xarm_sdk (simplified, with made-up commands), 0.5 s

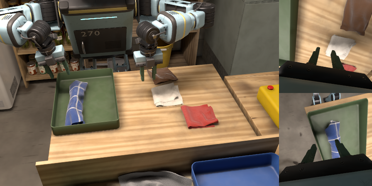R 418 -186 121, -6 20 -98, 1 98 19, 62. L 488 185 111, 0 1 -100, -8 100 1, 37. Base. Camera 1494 21 832, -78 10 -62, 14 99 -1
right.set_servo_cartesian([417.9, -185.9, 121.1, 168.8, -3.7, 179.9])
right.set_gripper_position(478)
left.set_servo_cartesian([487.8, 185.4, 110.7, 179.5, -0.2, -175.4])
left.set_gripper_position(290)
base.move(0.0, 0.0, 0.0)

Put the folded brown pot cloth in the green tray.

right.set_servo_cartesian([417.6, -185.7, 121.5, 168.8, -3.7, 179.9])
left.set_servo_cartesian([408.0, 222.6, 87.0, 178.7, -0.5, -170.7])
base.move(0.3, 0.0, 0.0)
